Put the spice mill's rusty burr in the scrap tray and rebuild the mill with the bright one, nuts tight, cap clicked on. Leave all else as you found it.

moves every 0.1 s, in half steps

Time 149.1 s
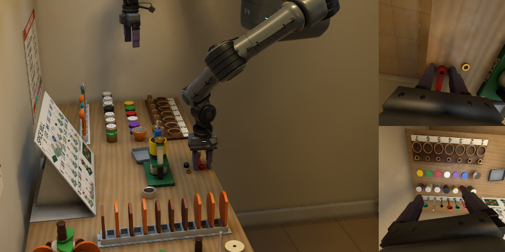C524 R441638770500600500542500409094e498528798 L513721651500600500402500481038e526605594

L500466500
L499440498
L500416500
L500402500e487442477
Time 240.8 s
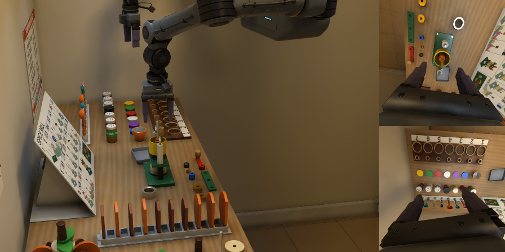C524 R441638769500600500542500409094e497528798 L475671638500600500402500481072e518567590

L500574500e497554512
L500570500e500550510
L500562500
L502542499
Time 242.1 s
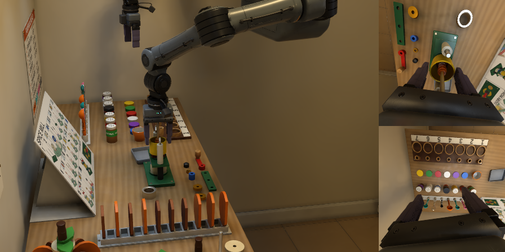C524 R441638770500600500542500409094e498528798 L475690638499600500402500481058e518580593

L500500500500500500460
L500500500500500500490
L500500500500500500490
L500500500500500500490
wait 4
L500486500
L500468500
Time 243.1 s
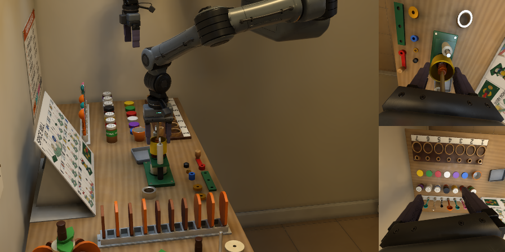C524 R441638770500600500542500409094e498528798 L475689638500600500402500481057e518579593

L500452500
L500440500
L500436500
L500436500e501454492
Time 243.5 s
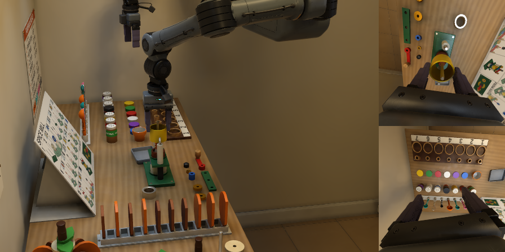C524 R441638770500600500542500409094e498528798 L475678638499600500402499481057e519572589

L500436500
L500436500
L502436499
L502436499
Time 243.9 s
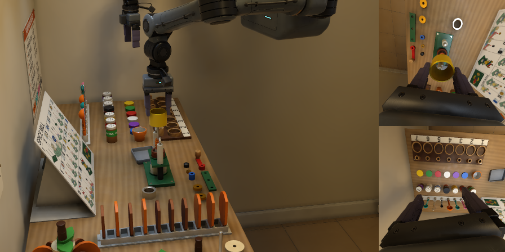C524 R441638770500600500542500409094e497527798 L476662638499600500402499481057e519563587

L504444489e510452490
L513454477e516446482
L526470452e529464459
L536488432e542478440
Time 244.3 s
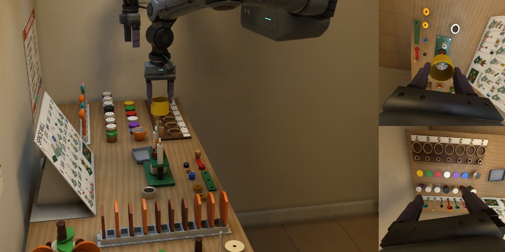C524 R441638770500600500542500409094e498528798 L478651633499600500402499481057e524553582

L543502416
L547508410
L547516410
L545526414
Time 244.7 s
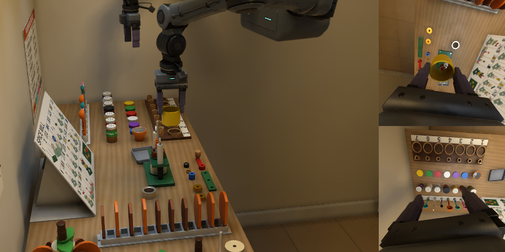C524 R441638769500600500542500409094e498528798 L488653613499600500402499481057e536553566

L543544418
L539560426
L532574440
L524584453
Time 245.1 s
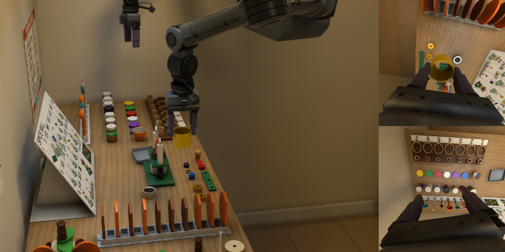C524 R441638769500600500542500409094e498528798 L497666597500600500402500481057e546560556

L517594466
L511600479
L504602489
L502602496
